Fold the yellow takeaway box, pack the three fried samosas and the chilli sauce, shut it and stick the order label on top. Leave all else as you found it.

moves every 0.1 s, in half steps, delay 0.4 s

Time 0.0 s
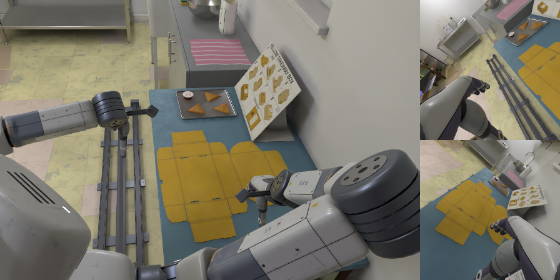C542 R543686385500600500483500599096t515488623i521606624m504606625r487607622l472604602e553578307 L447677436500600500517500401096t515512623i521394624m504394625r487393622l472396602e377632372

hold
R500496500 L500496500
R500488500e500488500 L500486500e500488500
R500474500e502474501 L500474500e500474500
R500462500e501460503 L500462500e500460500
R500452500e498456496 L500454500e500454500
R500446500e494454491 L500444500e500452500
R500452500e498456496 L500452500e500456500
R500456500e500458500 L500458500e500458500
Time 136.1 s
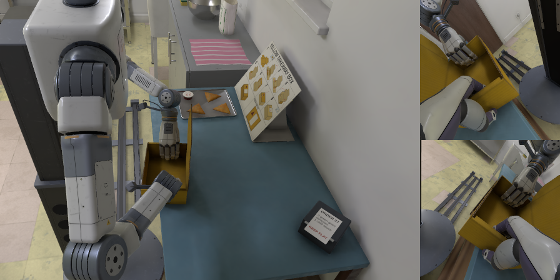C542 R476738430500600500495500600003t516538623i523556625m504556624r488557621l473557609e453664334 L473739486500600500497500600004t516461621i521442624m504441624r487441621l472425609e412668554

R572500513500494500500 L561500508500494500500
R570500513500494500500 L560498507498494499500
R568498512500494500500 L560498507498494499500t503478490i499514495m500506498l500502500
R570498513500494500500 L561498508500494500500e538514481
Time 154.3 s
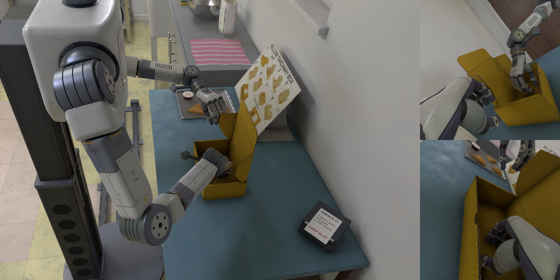C542 R521739457501600501532499595028t515526624i520569625m504569625r487569621l473571609e473677364 L520712509534579449456561566028t515475625i520432625m504431626r487431622l472429609e417674547

R475406465504502498500t500495500i501499500 L479494508510478511500
R461432445506508499500 L481496507510478511500
R454454426506514499500 L485498509509478513500
R455466415506516499500 L486498508509480513500
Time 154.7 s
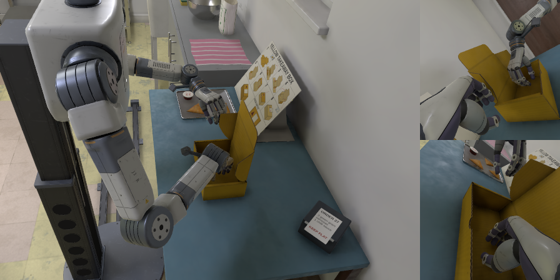C542 R520727455501600502532497595024t515530624i521569625m504569625r487569621l473571609e473674359 L519713510534583455447556563028t515475625i520432625m504431626r487431622l472429609e411671550

R465476405507522497500 L483496508509480513500
R486486399507528497500 L481496507509480513500
R505494394506532499500 L483496508509478513500
R520498394506536499500 L485498509510478511500
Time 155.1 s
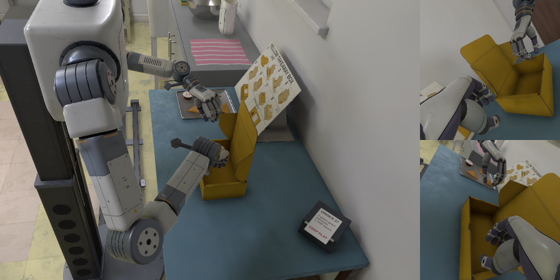C542 R513714443503600506539493592028t515526624i521568625m504569625r487569621l473571609e463668342 L515712513533588466432547557028t515475625i520432625m504431626r487431622l472429609e405666554

R528500404504536498500 L486498508509478513500
R533500426501534498500 L484498506509478513500
R539500446501534498500 L485498509509478513500
R546500458498536499500 L484498511509480513500
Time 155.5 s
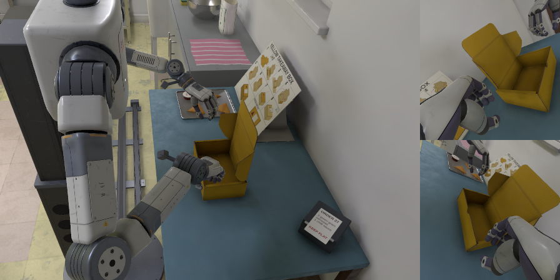C542 R511710422506599510556488582028t515525624i521568625m504569625r487569621l473571609e450655326 L511711515529593477421537549028t515475625i520432625m504431626r487431622l472429609e400664555

R548500462498536499500 L485498509510480514500
R548500462500536500500 L485498509510478514500
R539500465500530500500 L487498509508482510500
R522500481 L493498503504490505500
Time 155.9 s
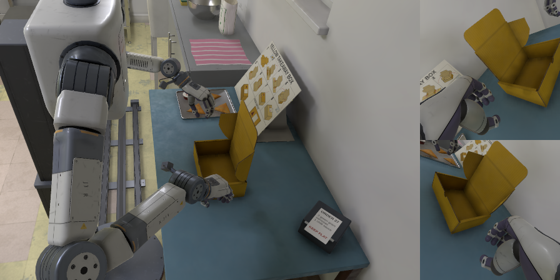C542 R517710408510599510573486567028t515525624i521568625m504569625r487569621l473571609e445652323 L508711516524596485412528539028t515475625i520431625m504431626r487431622l472429609e396667548

R505500496498504499500
hold
R499500502
hold
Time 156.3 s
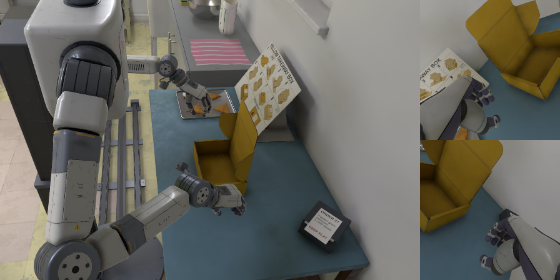C542 R527710400512599507588486546028t515525624i521568625m504569625r487569621l473571609e441657327 L504710519517598495405518526028t515475625i520431625m504431626r487431622l472429609e393671539

L500500500
L498500499
R497498501 L497498501
hold
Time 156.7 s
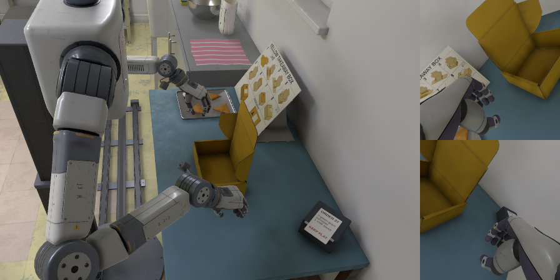C542 R527710400512599507588486546028t515525624i521568625m504569625r487569621l473571609e441658327 L504710519517598495405517526028t515475625i520431625m504431626r487431622l472429609e393671538

hold
hold
Lt500501500i501499500m500501499
Lt500508501i500490502m500507496r501504498l500501500
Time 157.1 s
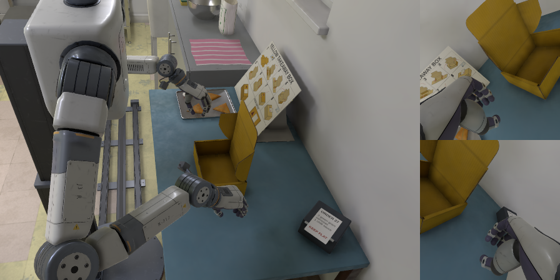C542 R527710400512599507588486546028t515525624i521568625m504569625r487569621l473571609e441657327 L504710519517598495405517526028t515475625i520431625m504431626r487431622l472429609e392671539

Lt500521502i498478502m501519480r501518487l503512496
Lt500528500i495469499m501522464r502529466l506527482
Lt501527498i495476497m502516458r502524456l506530464
Lt500519496i496484496m501507472r502510460l503519458
Lm501502488r501501480l501506472
Lm500500494
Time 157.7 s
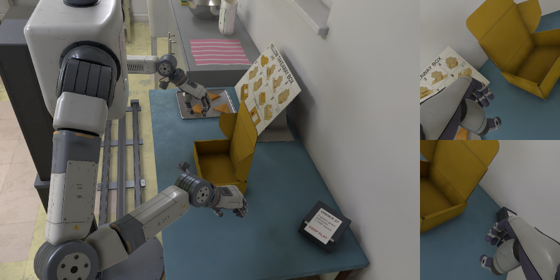C542 R527710400512599507588486546028t515525624i521568625m504569625r487569621l473571609e441657327 L504710519517598495405517526042t515488627i520416628m505446613r488443614l474437607e392671539

Li500499500r500500498
Lt500501500r500500498l501500498
hold
Lr500500498l500500498
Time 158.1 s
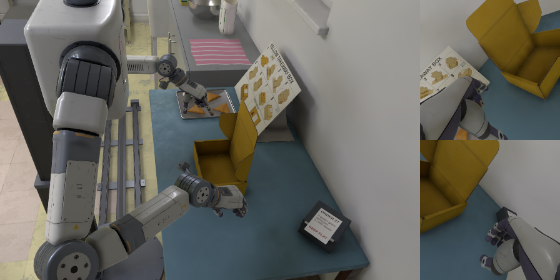C542 R527710400512599507588486546028t515525624i521568625m504569625r487569621l473571609e441657327 L504710519517598495405517526070t515511623i515395624m506457578r490461569l479462564e392671539

Lr500499499
Ll500500499
Ll500499499
hold
hold
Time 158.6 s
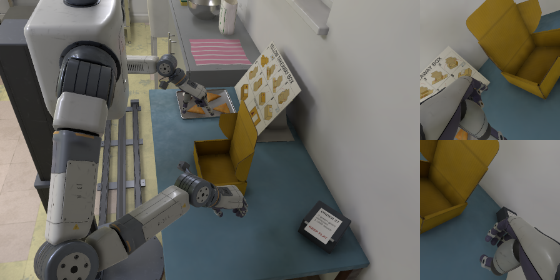C542 R527710400512599507588486546028t515525624i521568625m504569625r487569621l473571609e441657327 L504710519517598495405517526071t515512623i515395624m506456574r490460567l479461560e392671539

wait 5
L502508539502498504500t500485501i500511501
L502516579502494508500t500483499i500512501
L503518601501492510500t500485497i500513500e511476550
L503518601502492508500t500490492i500512490
L502518598502494508500t501488484i501513483
L503518596504494509500t501489490i500509490r500500499l500500499
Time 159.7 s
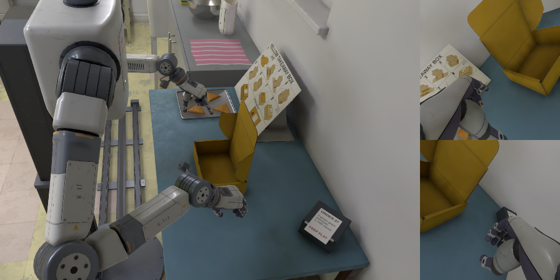C542 R526710400512599507588486546028t515525624i521568625m504569625r487569621l473571609e441657327 L504711526514599497404514524055t515501624i515405625m506456574r490460567l479461560e393669543

L503518596504492509500t500491498i501507498m500500498r500500498l500500498
L505518598504492509500t499499496i500501496m500501500r499500500l500500499
L504518599501492510500t500496498i501505497m500500499r500500499e525484532
L502518591502492508500t500502495i500498495m500500501r500500501l500500501
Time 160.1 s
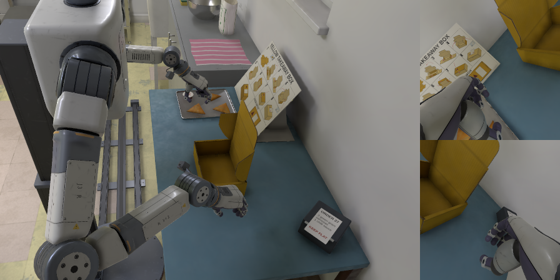C542 R526710400512599507588486546028t515525624i521568625m504569625r487569621l473571609e441657327 L504715547508600498402508520031t516485610i516421611m506456574r490460566l479461560e396663553

L501510558501496506500t500497499i500503499m500500499r500500499l501500500
Lt500503500i499497500m500500501r500500501l500500501
L500500500t500502499i500498499
Lt500503499
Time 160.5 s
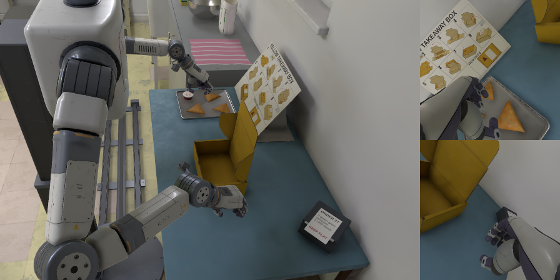C542 R527710400512599507588486546028t515525624i521568625m504569625r487569621l473571609e441658327 L505719568501600499401501514026t516481608i516425609m506456573r490460565l478461559e401660560

hold
hold
L500546500
L501590498500498500500
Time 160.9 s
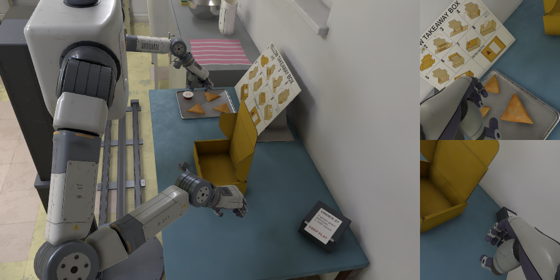C542 R527710400512599507588486546028t515525624i521568625m504569625r487569621l473571609e441658327 L505720570500600500401500514029t516484607i516422608m506456574r490460566l478461560e402659561

L500602496
L501584498
L500562500
L500542500
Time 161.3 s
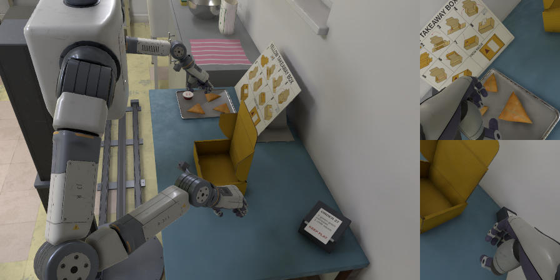C542 R526710400512599507588486546028t515525624i521568625m504569625r487569621l473571609e441658327 L505729570500600500401500513030t516484607i516422607m506456574r490460566l478461560e404662559

L500518500
L498506499
hold
L500502500
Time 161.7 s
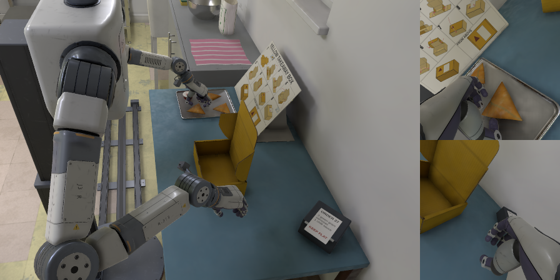C542 R527710400512599507588486546028t515525624i521568625m504569625r487569621l473571609e441658327 L505742570500600500401500513030t516484607i516422607m506456574r490460566l478461560e408667555

hold
Lt501495499i500505500
hold
Lt501495500
L500502500t501497500i501505500
hold
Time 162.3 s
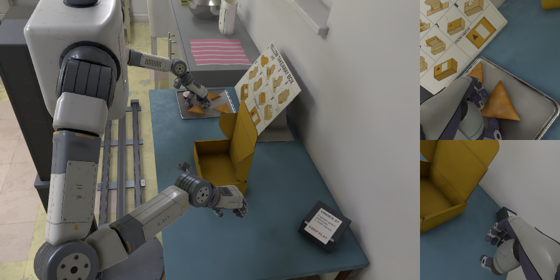C542 R526710400512599507588486546028t515525624i521568625m504569625r487569621l473571609e441658327 L505743570500600500401500513029t516483607i516423607m506456574r490460566l478461560e408667555

Lt500498500i500504501
L500502500t499501500i500501500
Lt499499499i500503499m500500498r500500498l501500498
L500504500m500500497r500500497
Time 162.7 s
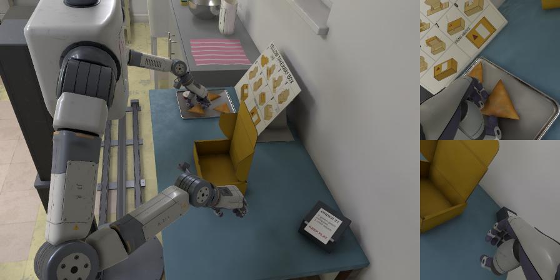C542 R527710400512599507588486546028t515525624i521568625m504569625r487569621l473571609e441658327 L505743570500600500401500513021t517478606i517429607m506456574r490460566l478461560e408667555

Lt501496499i501504499m500500497l501500497
Lm500500497r500500497
Lm500500497l500500498
L500504500r500499498l500499498
Li500504500
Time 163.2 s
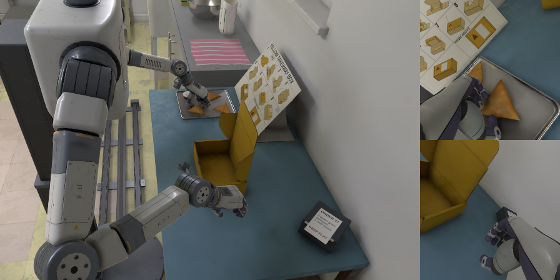C542 R526710400512599507588486546028t515525624i521568625m504569625r487569621l473571609e441658327 L505743570500600500401500513019t516478606i517430607m506456571r490460564l479461557e408667555

hold
hold
L500500500
L500498500
L500492500
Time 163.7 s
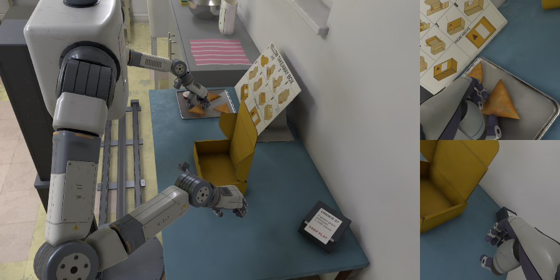C542 R526710400512599507588486546028t515525624i521568625m504569625r487569621l473571609e441658327 L505743570500600500401500513019t517477606i517430607m506456569r490459561l479460555e408667555

L500480500m500500499r500499499l500500499
L500460500t500497499i501504499m500500498r500499498
L499444497m500500497l500500498
L500430481500498500500r499500498
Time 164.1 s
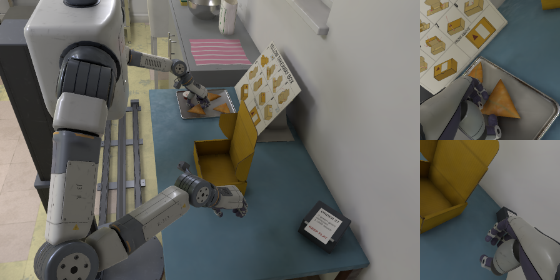C542 R527710400512599507588486546028t515525624i521568625m504569625r487569621l473571609e441658327 L505743570500600500401500513019t517477606i517430608m506456569r490459561l479460555e408667555

L500428460500494500500l500499499
L498448428500490500500t500497499i501505498m500499499
L498472402500488500500e478538441
L499486386500486500500
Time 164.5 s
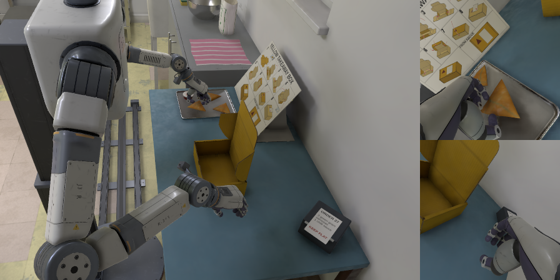C542 R527710400512599507588486546028t515525624i521568625m504569625r487569621l473571609e441658327 L505734569500600500401500513018t517477606i517431608m506456566r490458560l478460554e404663557

L501488382500484500500i500505498m500500501
L499488381500482500500r500500501l501501501
L498488383500484500500m500501502
L498488383500484500500
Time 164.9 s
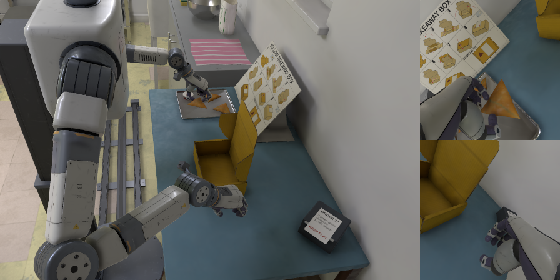C542 R526710400512599507588486546028t515525624i521568625m504569625r487569621l473571609e441658327 L505725553500600500400500505018t517477607i517431608m506455565r490458559l478459553e399669547

L499488381500484500500r500500501
L503490383499488502500m500500501l500500501e510520428
L509492385499492502500e521512471
L515496386502496501500e534512495
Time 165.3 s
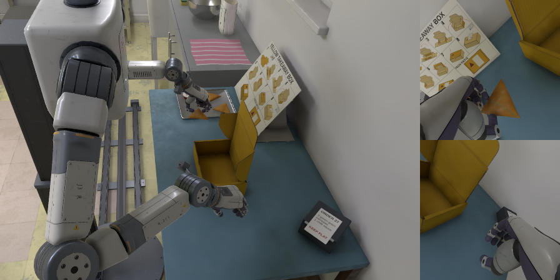C542 R527710400512599506588486546028t515525624i521568625m504569625r487569621l473571609e441658327 L504722528500600500400500493018t517477607i517431608m506456567r490459560l479460554e398679526

L520498385500498500500e548514502
L523500389e561516505
L527502397e574516506
L548504424e593514514
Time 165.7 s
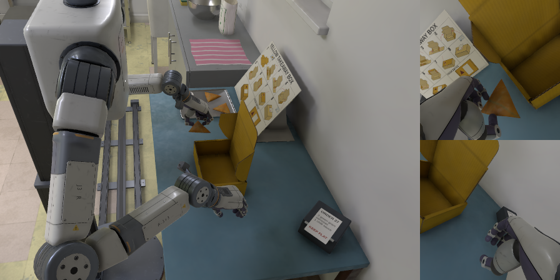C542 R527710400512599507588486546028t515525624i521568625m504569625r487569621l473571609e441658327 L505720504500600500401500485018t517477607i517431608m506456568r490459560l478460555e402682516

L570510452e604508518
L573532482e590502519
L562556499e559500511
L536578504e526500500
